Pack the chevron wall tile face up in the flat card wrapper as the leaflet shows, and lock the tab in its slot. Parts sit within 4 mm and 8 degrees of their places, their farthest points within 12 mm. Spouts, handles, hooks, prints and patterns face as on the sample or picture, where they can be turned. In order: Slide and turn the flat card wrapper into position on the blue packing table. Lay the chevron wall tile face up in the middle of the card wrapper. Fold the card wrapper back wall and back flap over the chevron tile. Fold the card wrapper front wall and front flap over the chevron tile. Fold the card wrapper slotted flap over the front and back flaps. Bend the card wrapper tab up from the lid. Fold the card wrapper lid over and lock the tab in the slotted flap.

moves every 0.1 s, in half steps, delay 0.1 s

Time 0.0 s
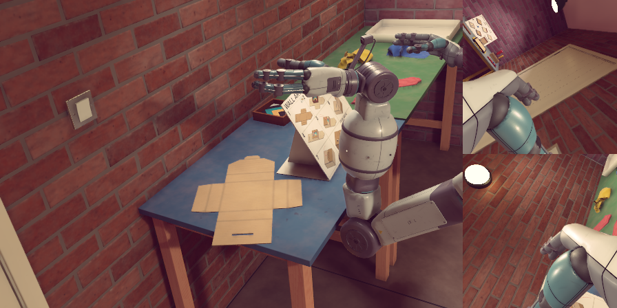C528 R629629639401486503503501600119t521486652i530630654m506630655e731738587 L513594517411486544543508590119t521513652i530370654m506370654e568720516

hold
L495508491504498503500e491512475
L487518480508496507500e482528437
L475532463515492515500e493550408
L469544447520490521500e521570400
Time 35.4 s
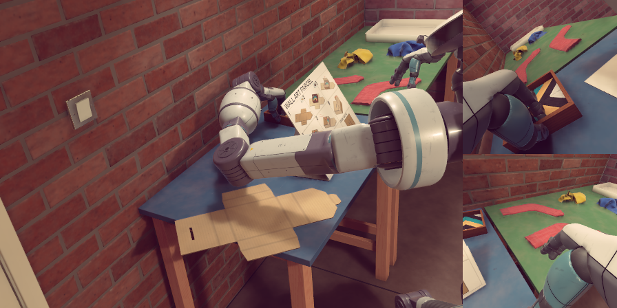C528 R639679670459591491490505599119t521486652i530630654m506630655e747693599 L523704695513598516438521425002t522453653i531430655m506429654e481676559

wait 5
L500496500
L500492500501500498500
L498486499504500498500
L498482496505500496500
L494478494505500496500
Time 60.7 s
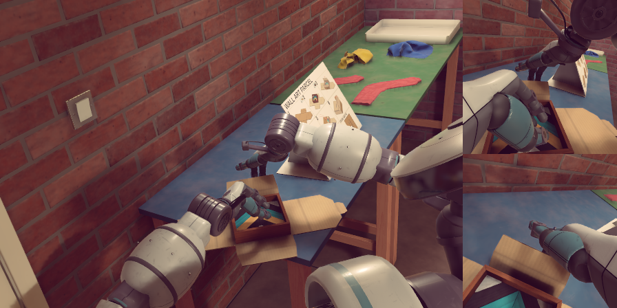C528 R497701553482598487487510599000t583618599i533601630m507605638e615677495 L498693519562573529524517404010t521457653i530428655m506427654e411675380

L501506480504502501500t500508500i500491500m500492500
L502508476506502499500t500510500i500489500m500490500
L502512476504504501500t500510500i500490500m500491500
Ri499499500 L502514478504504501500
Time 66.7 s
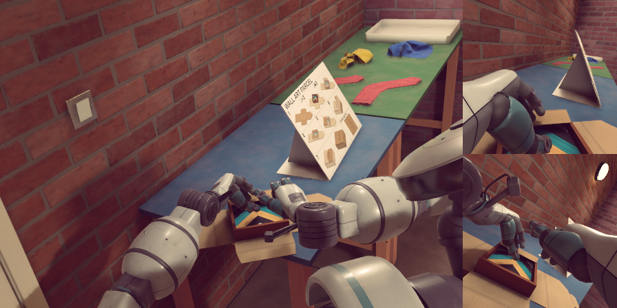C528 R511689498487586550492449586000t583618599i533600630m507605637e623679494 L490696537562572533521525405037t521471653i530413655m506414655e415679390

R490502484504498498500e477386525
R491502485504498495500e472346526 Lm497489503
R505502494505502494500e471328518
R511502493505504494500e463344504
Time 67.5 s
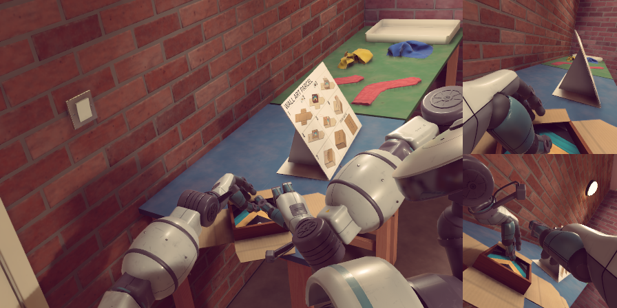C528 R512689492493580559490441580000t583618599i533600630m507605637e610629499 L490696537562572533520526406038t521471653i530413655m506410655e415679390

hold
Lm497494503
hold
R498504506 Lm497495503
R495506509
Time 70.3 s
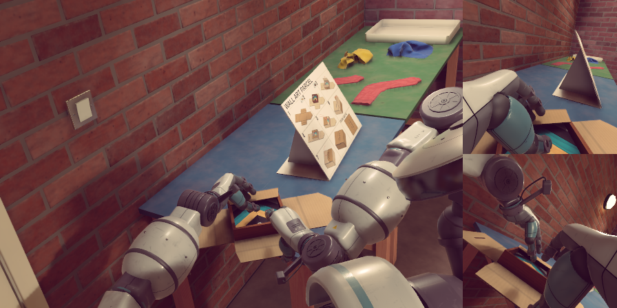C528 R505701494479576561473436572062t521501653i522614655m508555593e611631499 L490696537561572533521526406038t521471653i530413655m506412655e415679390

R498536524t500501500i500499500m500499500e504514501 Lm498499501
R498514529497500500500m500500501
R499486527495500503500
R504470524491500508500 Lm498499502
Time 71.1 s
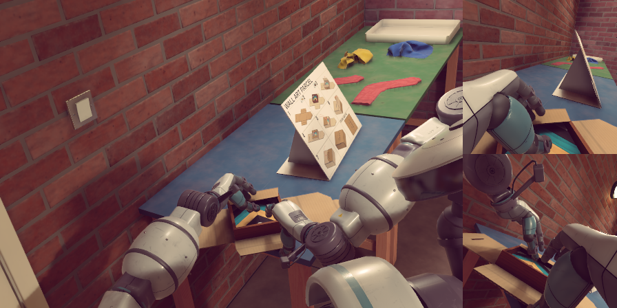C528 R505700502471580553476441577062t523501653i522612655m508555593e623631500 L490696538562571533520526406038t521471653i530413655m506411654e415679390

R513454564474498520500t498504501e596488495 Lm498502502
R511466570473496522500t498505501e592500491 Lm498503501
R507476575471496523500t498506501e580508490 Lm498504501
R506486576470498525500t498507500e574514490 Lm498505500
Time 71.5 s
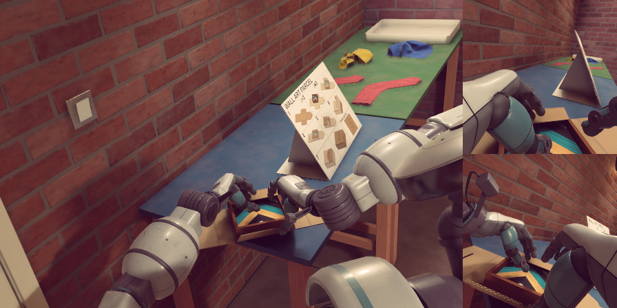C528 R507691513459583537482453587063t523500653i522612655m508555593e641628499 L490696538562571533520526406039t521471653i530413655m506409656e415679390

R505500571470498525500t497506500e559524491 Lm498506500
R503506564471496523500t497506500 Lm498507499
R502516555471496523500 Lm498507499
R504524547471498523500t496504500 Lm498507499
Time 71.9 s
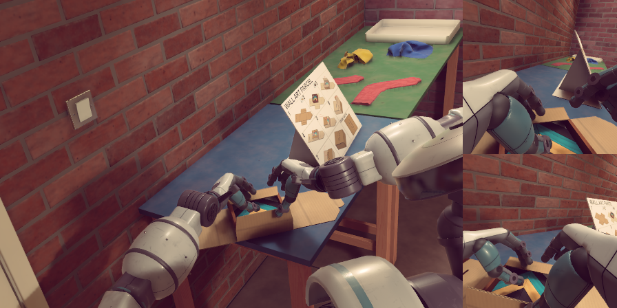C528 R508689527443581516488472595059t523504653i522612655m508555593e656634497 L490696538562571533520526406039t521471653i530413655m506410656e415679390

R503524535477498520500 Lm498508499
R503522525484498513500 Lm498508498
R502516517492500507500t495504500e510508497 Lm498509498
Rt494505500
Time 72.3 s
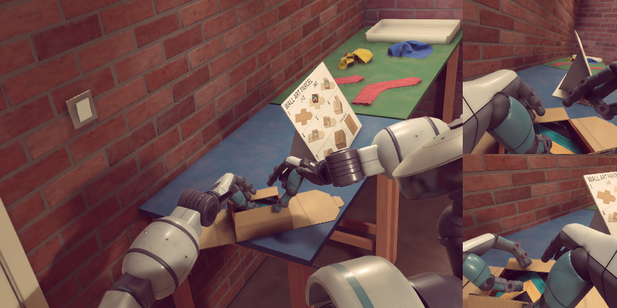C528 R508691531434575504489486598060t524503653i522612655m508555593e660638496 L490696538562571533520526406039t521471653i530413655m506410656e415679390

Lm499510498
Rt493506500 Lm499511498
R501512508 Lm499511497
R497514510500498500500t492507500 Lm499512497
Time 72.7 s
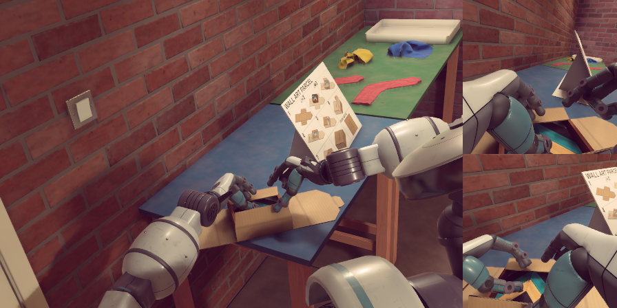C528 R508691532433574503490486599061t524502653i522612655m508555593e660638496 L490696538562571533520526406039t521471653i530413655m506410655e415679391

R495516516497498500500
R493520522496496502500 Lm499512497
R493526525496494502500t492507500
R496530525496494502500
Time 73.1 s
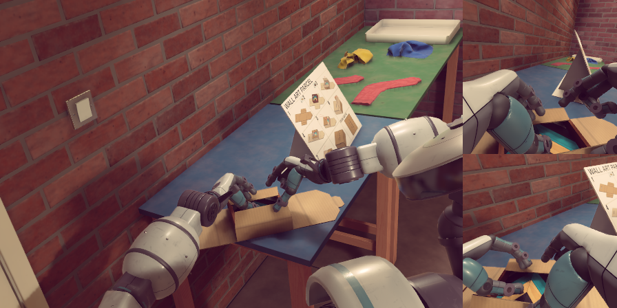C528 R507693534432573500488489599060t521503653i522612655m508555593e660639496 L490696538562571533520526406038t521471653i530413655m506412654e415679391

R498532524496496502500t493507499 Lm499511498
R503534522493496502500
R508534519495496503500 Lt500503500
R510534516499496502500t491509500e510510497
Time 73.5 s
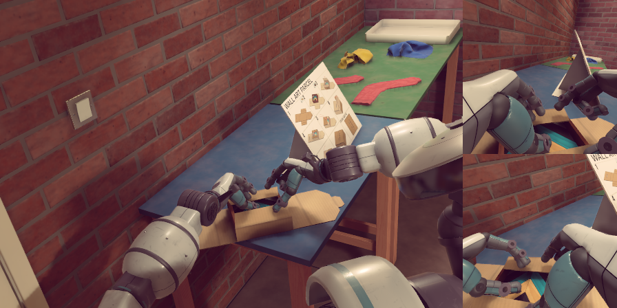C528 R506696537430571493484495599061t524502653i522612655m508555593e660640496 L490696538562571533520526406035t522469653i530413655m506413654e415679391

R513534513500496500500t489509500 Lt500504500
R510530510t487509500
R504526508t487507500 Lt500501500
Rt487505499 Lt500499500
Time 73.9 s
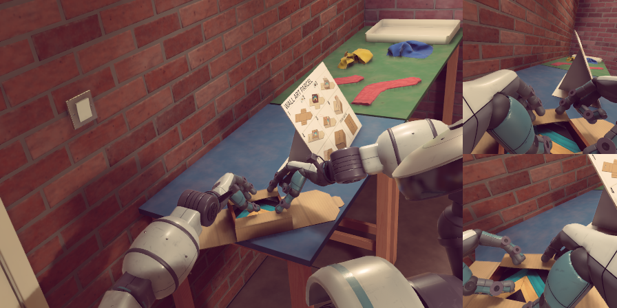C528 R508699538429570490482497598057t525506653i522612655m508555593e662641496 L490696538562571533520526406039t521472653i530413655m506413654e415679391

Rt486505499
Rt485504499
Rt484504499
Rt483504499
R499522504t483503498 L497522500
Rt482503498 L497518500
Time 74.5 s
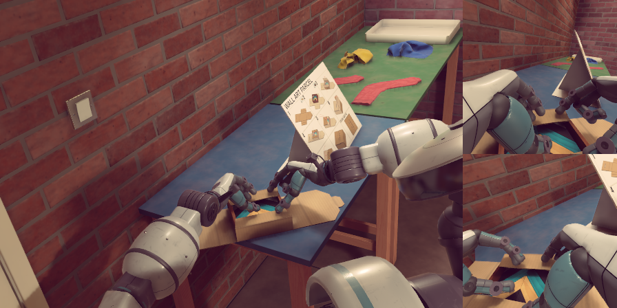C528 R508699538429570489483497598057t525506654i522612655m508555593e662641496 L490696538562571533520526406037t521471653i530413655m506413654e415679391

Rt481503498 L498516503
R499522504504500498500 L496512505
R501522506501500496500t480503498 L495510506m499507499
R501522506498498496500t480502498 L496506505m499505499
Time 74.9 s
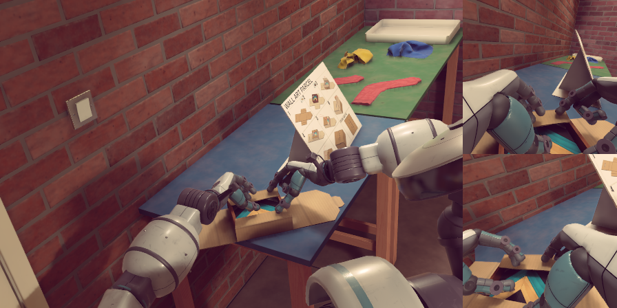C528 R508699538429570489483498599058t524505653i522612655m508555593e662641496 L490696538562572532520525405035t521471653i530413655m505418653e415679391

R501522506500498497500t480502497 L498496503m499502500
R502522504500498497500t481502497 L496484502496500499500m499499500
R501522506 L486474499494506501500m500496501
R499524507i499500500 L474472494492512501500m501493501
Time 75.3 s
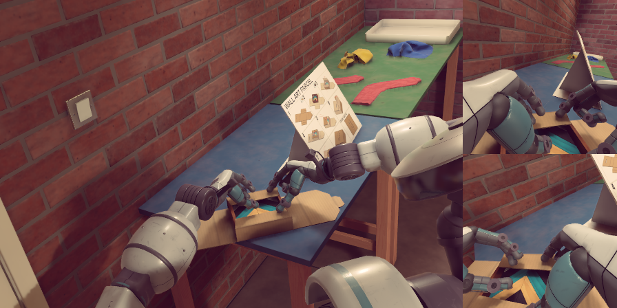C528 R508699538430570486483502598058t519505653i522612655m508555593e661638496 L489693538562572530520523405034t522471653i530413655m504420653e415678392

R499524507t485501498 L469478493493514499500
Ri498501500 L474488494493512499500m501496501
R501526506t487503499 L486496499496508499500e496488502
hold
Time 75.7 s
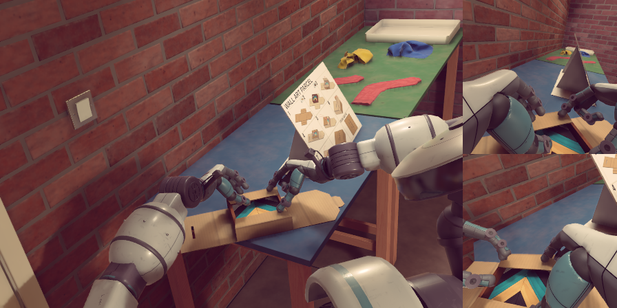C528 R508699539430570486483502598060t518503652i522612655m508555593e661638496 L484689536564574521511518402037t521471653i530413655m505414655e414674392

Rt488504499
Rt488504499i498501499
Rt489504499
Ri497501499
Rt490505499 L499506504
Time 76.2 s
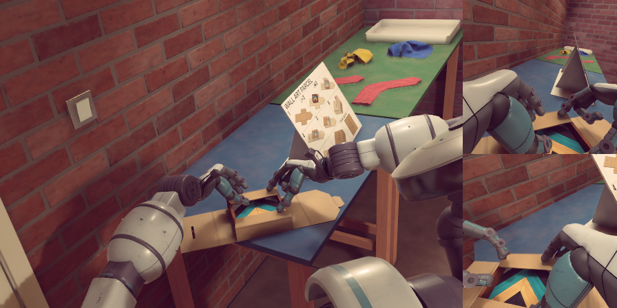C528 R508699539430570486482502598061t519502653i522612654m508555593e661638496 L484689536565574520511518402037t522471653i530413655m506413655e413673392

L499508507
Rt491505500
hold
Rt491505500i497500500
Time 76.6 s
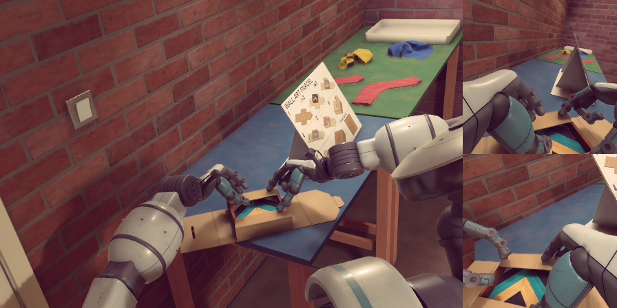C528 R508699539430570486482502598060t519503653i522612654m508555593e661638496 L484689537565574520510518402037t522471653i530413655m506413655e414673393

Rt492505499
hold
Rt497502500i498498500
R500524503t501505501i500494501m500500498
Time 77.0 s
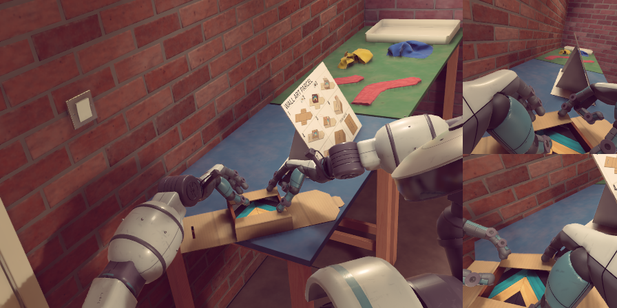C528 R508699539430570486481501598060t520503653i522612655m508555593e661638496 L484689537565574520511518402037t522471653i530413655m506413655e414673393

Rt501507501i500493501m501499496
hold
Rt499508500i499493500m500500496
Rt498508500m500500496
